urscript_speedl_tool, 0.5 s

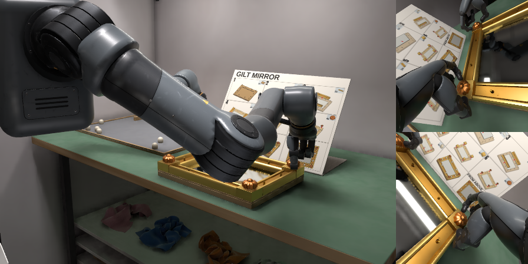R 268 346 996, 0 100 0, 40 0 92, 25, tips 17 17 108, 27 75 109, 6 44 74, -13 40 66. L 58 345 1192, -1 100 0, -99 -1 10, 26, tips 18 -17 107, 27 -75 109, 6 -44 75, -13 -40 66. Base. Camera 393, 0 25 97, 100 -1 0

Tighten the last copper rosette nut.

speedl(in_tool([0.002, 0.004, 0.006, 0.01, 0.02, -1.75]), a=5) # right
rq_move(187) # right
set_thumb([0.000, 0.000, 0.000]) # right
set_index([0.000, 0.000, 0.000]) # right
set_middle([0.000, 0.000, 0.000]) # right
set_ring([0.000, 0.000, 0.000]) # right
speedl(in_tool([0.003, 0.008, 0.005, 0.01, -0.01, -1.75]), a=5) # left
rq_move(185) # left
set_thumb([0.000, 0.000, 0.000]) # left
set_index([0.000, 0.000, 0.000]) # left
set_middle([0.000, 0.000, 0.000]) # left
set_ring([0.000, 0.000, 0.000]) # left
set_base([0.000, 0.000, 0.002])
